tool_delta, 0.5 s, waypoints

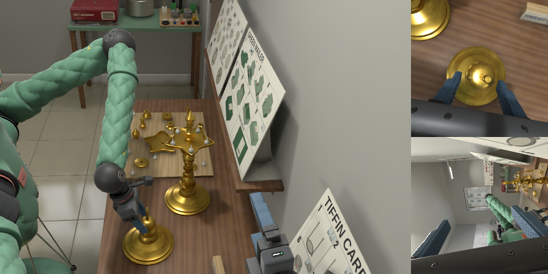R 124 554 499, -20 -7 98, 14 99 10, 110. L -143 975 860, 41 91 5, 11 0 -99, 63. Camera 1087, 3 59 80, 100 -5 0

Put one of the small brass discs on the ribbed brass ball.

R499499501 L483433442498500503500
